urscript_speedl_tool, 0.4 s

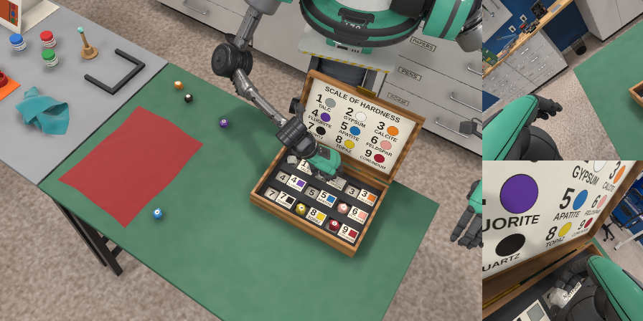R 229 1084 659, 0 100 -1, 99 0 -11, 21, tips 15 29 124, 24 67 125, 7 65 125, -10 43 56, -22 42 51. L 486 890 427, -1 100 -1, 49 1 87, 96, tips 15 12 123, 21 -106 124, 4 -106 125, -13 -107 122, -28 -104 102. Base. Camera 1122, 0 84 54, 100 0 0

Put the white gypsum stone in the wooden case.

speedl(in_tool([0.000, 0.000, 0.000, 0.00, 0.00, 0.00]), a=5) # right
rq_move(169) # right
set_thumb([0.001, -0.020, 0.001]) # right
set_index([0.000, 0.018, 0.000]) # right
set_middle([0.000, 0.019, 0.001]) # right
set_ring([0.000, -0.002, 0.005]) # right
set_little([-0.001, -0.002, 0.004]) # right
speedl(in_tool([0.000, 0.000, 0.000, 0.00, 0.00, 0.00]), a=5) # left
rq_move(0) # left
set_thumb([0.000, 0.000, 0.000]) # left
set_index([0.000, 0.000, 0.000]) # left
set_middle([0.000, 0.000, 0.000]) # left
set_ring([0.000, 0.000, 0.000]) # left
set_little([0.000, 0.000, 0.000]) # left
set_base([0.000, 0.000, 0.000])
